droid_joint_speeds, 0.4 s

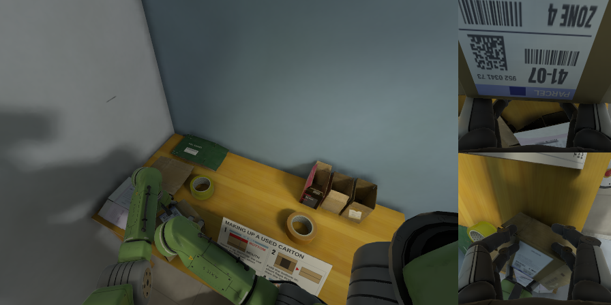R joints -45 -25 58 69 127 111 45, 423 37 95, 35 -8 -93, -74 60 -32, 55, tips 18 -36 147, 18 36 147, -18 38 147, -18 -36 147. L joints -7 24 7 63 38 -114 -16, 571 140 23, 0 0 -100, -50 87 0, 61, tips 18 38 147, 18 -38 147, -18 -38 147, -18 38 147. Torso joints 736. Base. Camera 111 -19 833, 66 -17 -73, -25 -97 0

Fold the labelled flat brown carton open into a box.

[0.15, -0.02, -0.02, 0.01, 0.22, 0.01, -0.06, 0.56, 0.000, 0.000, 0.000, 0.000, 0.000, 0.000, 0.000, -0.005, 0.000, 0.000, 0.000, 0.000, -0.05, 0.02, -0.04, -0.05, -0.05, 0.08, -0.07, 0.53, 0.000, -0.003, 0.000, 0.000, 0.003, -0.001, 0.000, 0.004, 0.000, 0.000, -0.006, 0.001, 0.000, 0.000, -0.001, 0.000]
